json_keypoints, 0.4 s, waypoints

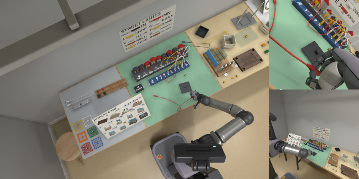R 407 -327 59, -1 10 -99, 100 -3 -2, 0, tips 13 30 88, 16 47 91, 5 38 53, -9 36 47. Base. Camera 221 141 1687, 28 -4 -96, -45 -89 -9
{"arm": {"points": [408.9, -339.1, 178.2, 397.4, -326.3, 59.0, 417.4, -326.8, 58.7], "thumb": [12.8, 30.4, 88.3], "index": [15.6, 47.1, 90.9], "middle": [5.4, 37.8, 52.8], "ring": [-8.6, 36.4, 47.1]}, "base": [0.0, 0.0, 0.000]}

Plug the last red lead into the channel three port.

{"arm": {"points": [407.6, -330.3, 130.0, 397.9, -325.4, 10.1, 416.9, -334.3, 10.0], "thumb": [18.1, 48.0, 78.3], "index": [20.0, 29.0, 76.9], "ring": [-8.6, 35.5, 47.0]}, "base": [0.0, -0.5, -0.001]}
